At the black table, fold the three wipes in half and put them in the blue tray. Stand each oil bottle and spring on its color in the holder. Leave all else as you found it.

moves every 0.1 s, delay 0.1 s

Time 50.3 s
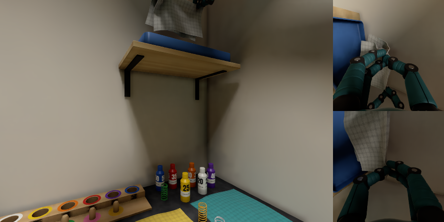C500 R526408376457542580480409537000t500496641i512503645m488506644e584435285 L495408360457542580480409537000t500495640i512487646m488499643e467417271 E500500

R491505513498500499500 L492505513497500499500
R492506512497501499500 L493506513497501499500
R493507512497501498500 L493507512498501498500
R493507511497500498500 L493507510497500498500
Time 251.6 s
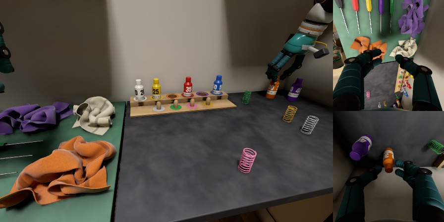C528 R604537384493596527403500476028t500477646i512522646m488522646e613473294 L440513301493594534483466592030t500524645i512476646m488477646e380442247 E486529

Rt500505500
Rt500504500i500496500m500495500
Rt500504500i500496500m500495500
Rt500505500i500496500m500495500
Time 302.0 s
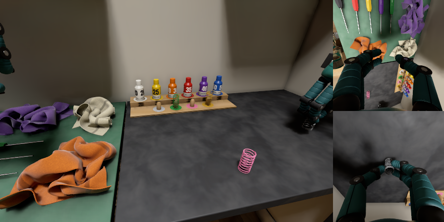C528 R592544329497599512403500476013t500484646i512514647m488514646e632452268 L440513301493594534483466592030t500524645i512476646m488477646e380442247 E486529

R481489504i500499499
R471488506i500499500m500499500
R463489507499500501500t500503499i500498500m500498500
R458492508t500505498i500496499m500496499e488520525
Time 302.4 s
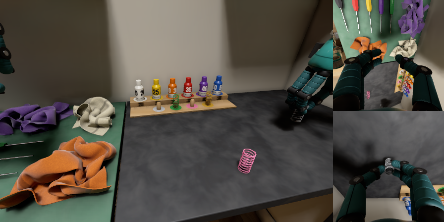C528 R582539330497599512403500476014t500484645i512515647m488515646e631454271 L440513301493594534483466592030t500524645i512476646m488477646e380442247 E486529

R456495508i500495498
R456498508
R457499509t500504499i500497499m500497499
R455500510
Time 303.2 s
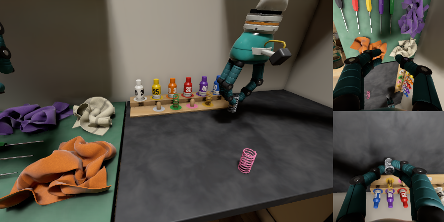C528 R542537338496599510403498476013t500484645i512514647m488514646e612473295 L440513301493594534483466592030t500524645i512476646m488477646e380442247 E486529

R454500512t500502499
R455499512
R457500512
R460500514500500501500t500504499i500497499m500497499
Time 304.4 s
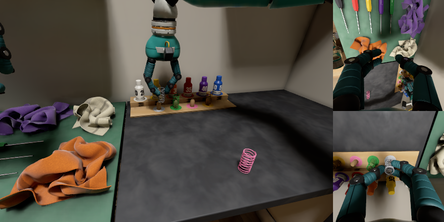C528 R496539356496600509403498476013t500484645i512514647m488514646e565481313 L440513301493594534483466592030t500524645i512476646m488477646e380442247 E486529

R496502507t500503499i500498499
R498502504t500502499
hold
Rt500503499m500498500
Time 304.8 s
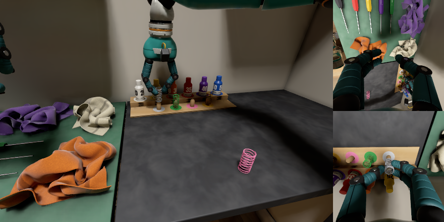C528 R495539358495600509403498476013t500484645i512514646m488514646e561481313 L440513301493594534483466592030t500524645i512476646m488477646e380442247 E486529

Rt500505498i500497499m500497499
Rt500506498i500496499m500496499
hold
R500501500
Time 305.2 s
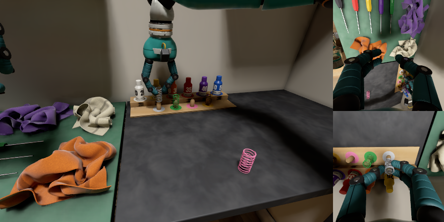C528 R495539358495599509403498476012t500485645i512514646m488514646e561481313 L440513301493594534483466592030t500524645i512476646m488477646e380442247 E486529

Rt500504499
R500502500
R500502500m500497499
R500503500t500503499i500497499
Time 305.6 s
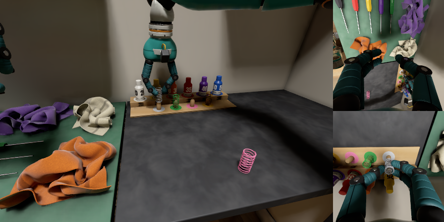C528 R495540358495599509403498476012t500484645i512514646m488514646e561481313 L440513301493594534483466592030t500524645i512476646m488477646e380442247 E486529

R500504500i500498499m500498499
R500505500t500502499
R500506500
R500507500m500498500
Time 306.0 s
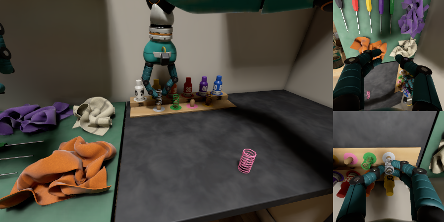C528 R495542358495599509403498476013t500484646i512514646m488514646e561482313 L440513301493594534483466592030t500524645i512476646m488477646e380442247 E486529

R500507500t500504498i500497499
R499506500t500506498m500497499
R499506500m500496499
R500505500t500505499i500496499
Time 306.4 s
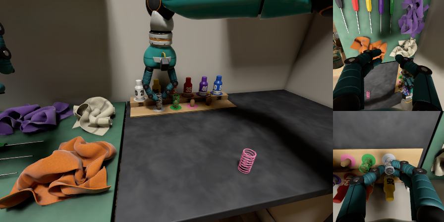C528 R495545358495599509403498476012t500485645i512514646m488514647e561484312 L440513301493594534483466592030t500524645i512476646m488477646e380442247 E486529

R501504500
R500503500t500504499
Rt500503499i500497499m500497499
Rt500502499i500498499m500498499
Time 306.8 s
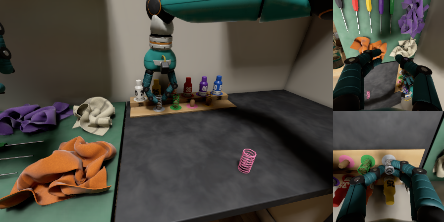C528 R495547358495599509403498476012t500484646i512514646m488514647e560485312 L440513301493594534483466592030t500524645i512476646m488477646e380442247 E486529

hold
Rt500502499i500499499m500499499
Rt500501500i500499500m500499500
Ri500499500m500499500
R500501500t500499500i500501500m500501500
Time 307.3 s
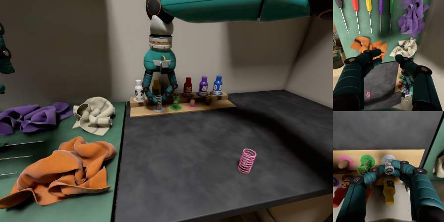C528 R495547358495599509403498476013t500484646i512514646m488515646e560485312 L440513301493594534483466592030t500524645i512476646m488477646e380442247 E486529

Rt500498500i500502500m500502500
Rt500496500i500504500m500504500
Rt500496500i500504500m500504500
Ri500504500
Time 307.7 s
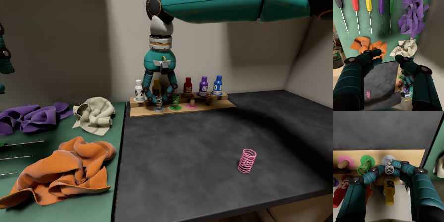C528 R495547358495599509403498476018t500482646i512516647m488516647e560485312 L440513301493594534483466592030t500524645i512476646m488477646e380442247 E486529

Rm500502500
hold
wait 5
R501499500
R501495500
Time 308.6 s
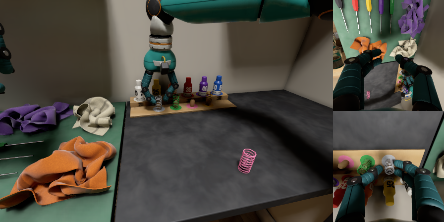C528 R495547358495599509403498476024t500479646i512520647m488520647e560485312 L440513301493594534483466592030t500524645i512476646m488477646e380442247 E486529

R500491500
R499488499
R500487499
R500487499
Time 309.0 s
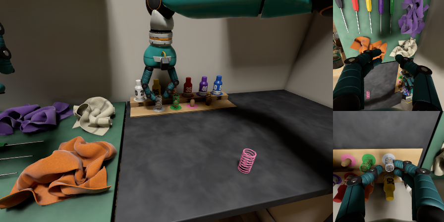C528 R495543358495599509403498476024t500479646i512520647m488520647e561483312 L440513301493594534483466592030t500524645i512476646m488477646e380442247 E486529

R500489499
R500494500
hold
hold
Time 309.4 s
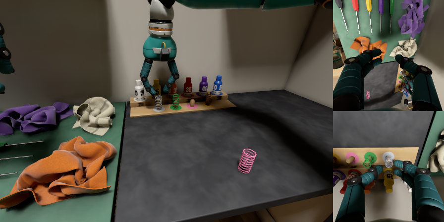C528 R495539358495599509403498476024t500479646i512520647m488520647e561481313 L440513301493594534483466592030t500524645i512476646m488477646e380442247 E486529

hold
R500499498t500495500i500505500m500505500e502496501
R501498495
R503496492
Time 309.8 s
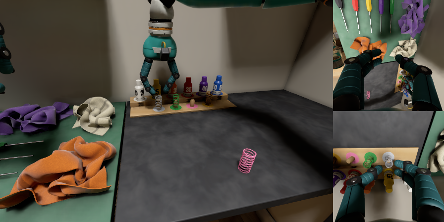C528 R495539357495599509403498476028t500477646i512522647m488522647e562481313 L440513301493594534483466592030t500524645i512476646m488477646e380442247 E486529

R505495489
R508495486
R512495482499500499500
R519496475
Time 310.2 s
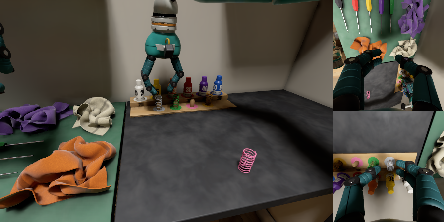C528 R498536352495599509403498476034t500474646i512525647m488525647e566480313 L440513301493594534483466592030t500524645i512476646m488477646e380442247 E486529

R524496471499500499500
R526498469
R525499468499500499500
R525501467
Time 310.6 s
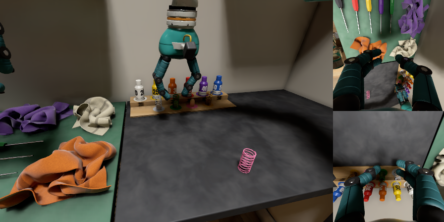C528 R506535341497600509403499476034t500474646i512525647m488525647e579480311 L440513301493594534483466592030t500524645i512476646m488477646e380442247 E486529

R526501466
R526500466499500499500e530495489
R527500465e529493488
R526501466
